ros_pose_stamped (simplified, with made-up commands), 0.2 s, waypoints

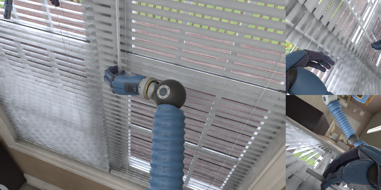R 695 -141 1526, 47 84 -28, -87 49 0, 4, tips 14 32 145, 24 50 142, 7 53 143, -11 53 138. L 535 39 1740, 0 0 -100, -100 0 0, 116, tips 15 27 139, 23 -111 142, 6 -111 142, -10 -112 137. Camera 306 -628 2053, 51 49 -71, 72 -69 4
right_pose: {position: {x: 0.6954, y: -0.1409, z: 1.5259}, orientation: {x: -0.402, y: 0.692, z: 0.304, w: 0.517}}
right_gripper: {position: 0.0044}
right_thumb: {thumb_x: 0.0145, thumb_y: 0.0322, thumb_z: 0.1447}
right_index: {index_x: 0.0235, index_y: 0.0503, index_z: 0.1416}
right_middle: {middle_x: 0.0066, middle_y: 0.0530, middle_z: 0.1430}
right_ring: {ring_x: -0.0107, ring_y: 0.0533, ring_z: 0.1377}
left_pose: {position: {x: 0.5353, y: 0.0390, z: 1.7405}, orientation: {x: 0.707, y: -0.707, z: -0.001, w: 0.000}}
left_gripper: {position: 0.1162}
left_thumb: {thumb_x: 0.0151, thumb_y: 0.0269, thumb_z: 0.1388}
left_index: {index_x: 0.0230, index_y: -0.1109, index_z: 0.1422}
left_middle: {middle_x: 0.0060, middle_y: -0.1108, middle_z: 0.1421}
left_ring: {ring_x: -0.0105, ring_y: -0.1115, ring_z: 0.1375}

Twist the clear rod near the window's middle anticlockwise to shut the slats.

right_pose: {position: {x: 0.6953, y: -0.1411, z: 1.5259}, orientation: {x: -0.400, y: 0.693, z: 0.303, w: 0.518}}
right_gripper: {position: 0.0000}
right_thumb: {thumb_x: 0.0145, thumb_y: 0.0342, thumb_z: 0.1447}
right_index: {index_x: 0.0235, index_y: 0.0493, index_z: 0.1416}
right_middle: {middle_x: 0.0066, middle_y: 0.0520, middle_z: 0.1430}
right_ring: {ring_x: -0.0107, ring_y: 0.0523, ring_z: 0.1377}
left_pose: {position: {x: 0.5355, y: 0.0391, z: 1.7403}, orientation: {x: 0.707, y: -0.707, z: 0.000, w: 0.000}}
